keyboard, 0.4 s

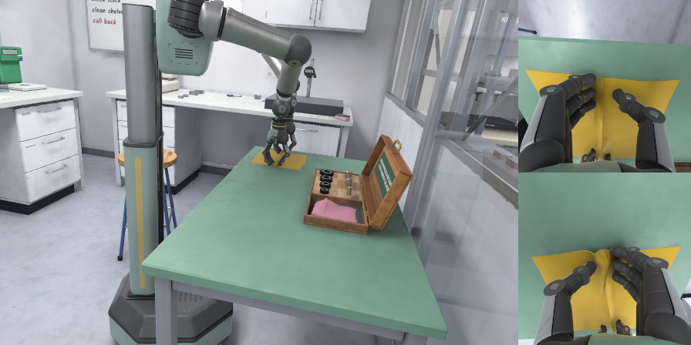R 108 447 1422, 0 100 1, -97 0 25, 23, tips 0 -22 145, 23 20 146, 0 19 146, -23 18 146. L 156 447 1618, 1 100 0, 97 -1 -25, 24, tips 0 21 145, 23 -21 146, 0 -21 146, -23 -20 146. Base. Camera 465, 3 33 94, 100 -8 0

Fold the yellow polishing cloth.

R> x12 thumb 0 4 0 index 0 -4 0 middle 0 -4 0 ring 0 -4 0 L> x14 thumb 0 -6 0 index 0 6 0 middle 0 6 0 ring 0 6 0
